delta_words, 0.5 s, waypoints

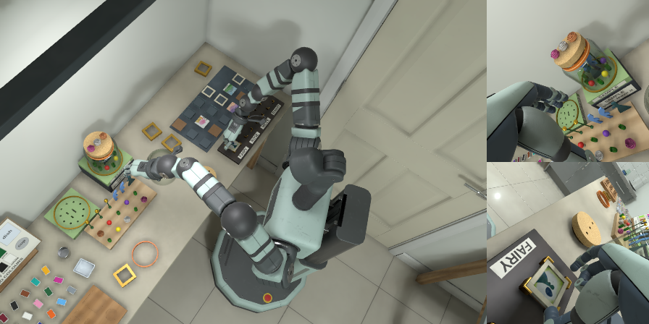R 157 1488 722, 0 100 0, -56 0 -83, 36, tips 13 6 94, 12 73 95, 5 36 62, -8 34 55. L -156 1259 475, 0 100 0, 96 0 -28, 81, tips 13 10 103, 18 -89 104, 3 -89 105, -11 -90 102. Base. Camera 1526, 13 91 39, 99 -14 0

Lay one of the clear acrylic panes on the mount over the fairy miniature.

R left 153 up 6 away 111 tipaway 0 open 1t500500500i500500500m500500500r500500500 L left 1 tipaway 0
